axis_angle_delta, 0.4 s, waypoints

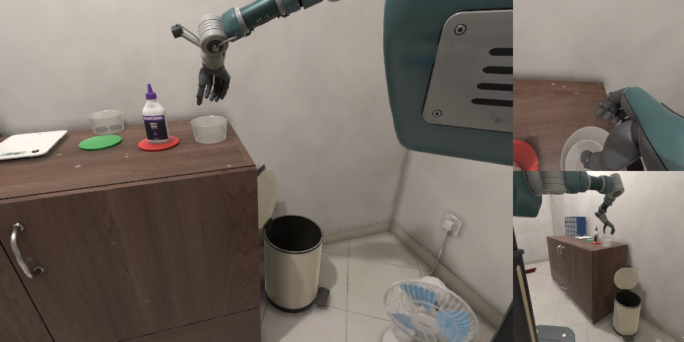R 678 -402 928, 35 11 -93, 29 -96 0, 56, tips 15 11 124, 21 82 125, 4 82 126, -13 83 122, -28 84 109. Camera 84 288 1119, 46 -77 -45, -86 -50 -2

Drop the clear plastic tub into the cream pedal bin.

position: -1.4 -3.6 -2.5; rotation: -0.02 0.12 -0.99 7.0; gripper: 5.7; thumb: 0.0 0.0 0.0; index: 0.0 0.0 0.0; middle: 0.0 0.0 0.0; ring: 0.0 0.0 0.0; little: 0.0 0.0 0.0
